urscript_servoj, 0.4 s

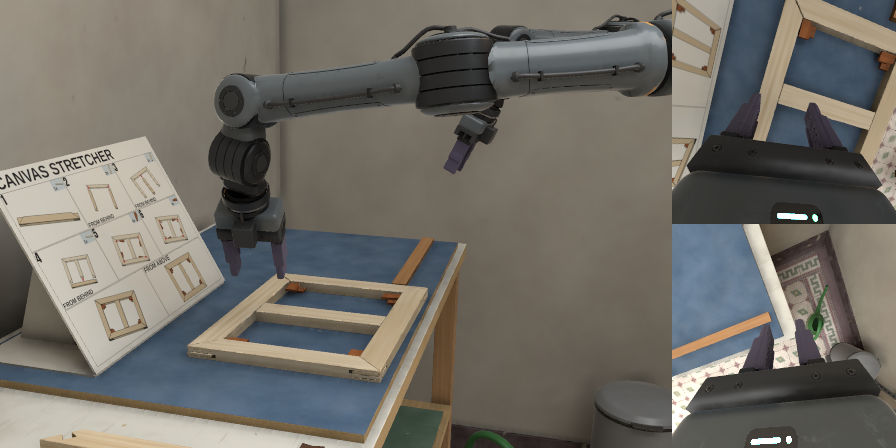R joints 92 44 -91 103 -74 -19 -39, 577 -210 182, 42 4 -91, 9 -100 0, 32. L joints 85 46 -97 43 -70 29 -156, 622 440 107, 17 -41 -90, -92 -39 0, 63. Torso joints 458. Base. Camera -83 1345 460, 51 -82 -24, -85 -53 1
servoj([1.6009, 0.7755, -1.5933, 1.8022, -1.2931, -0.3286, -0.6771]) # right
rq_move(168) # right
servoj([1.4845, 0.8072, -1.6880, 0.7526, -1.2238, 0.5145, -2.7289]) # left
rq_move(85) # left
set_torso([0.458])
set_base([0.000, 0.000, 0.0000])

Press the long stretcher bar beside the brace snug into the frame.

servoj([1.6011, 0.7764, -1.5932, 1.8028, -1.2932, -0.3283, -0.6773]) # right
servoj([1.4834, 0.8097, -1.6853, 0.7570, -1.2228, 0.5111, -2.7260]) # left
set_base([-0.005, 0.013, -0.0751])
